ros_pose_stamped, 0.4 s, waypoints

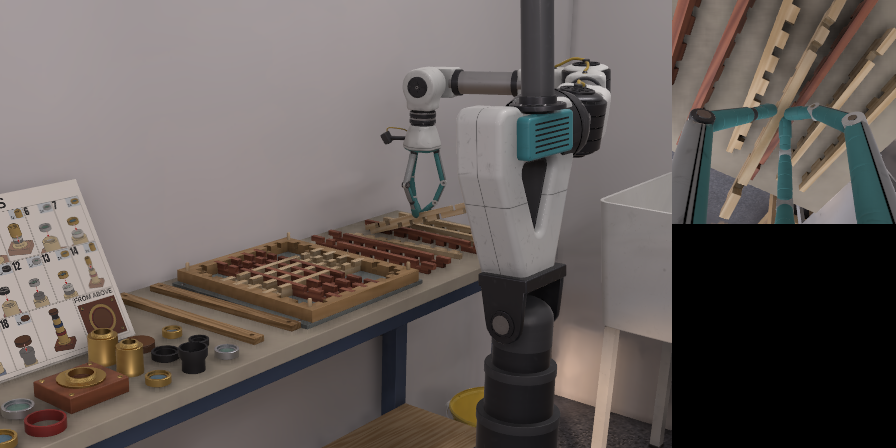R 546 -441 79, 0 0 -100, 5 -100 0, 6, tips 0 -16 199, 6 3 197, -3 4 198. Base. Camera -865 1458 689, 64 -72 -26, -75 -66 0
pose: {position: {x: 0.5458, y: -0.4413, z: 0.0788}, orientation: {x: 1.000, y: 0.023, z: 0.001, w: 0.001}}
gripper: {position: 0.0060}
thumb: {thumb_x: 0.0000, thumb_y: -0.0159, thumb_z: 0.1991}
index: {index_x: 0.0063, index_y: 0.0035, index_z: 0.1972}
middle: {middle_x: -0.0034, middle_y: 0.0037, middle_z: 0.1984}
base: {forward: 0.0000, left: 0.0000, turn_left: 0.000}

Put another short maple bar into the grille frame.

pose: {position: {x: 0.5440, y: -0.4309, z: 0.0873}, orientation: {x: 1.000, y: 0.002, z: -0.009, w: -0.017}}
gripper: {position: 0.0000}
thumb: {thumb_x: 0.0000, thumb_y: -0.0037, thumb_z: 0.1950}
index: {index_x: -0.0027, index_y: -0.0016, index_z: 0.1941}
middle: {middle_x: 0.0026, middle_y: -0.0093, middle_z: 0.1944}
base: {forward: 0.0000, left: -0.0001, turn_left: 0.000}
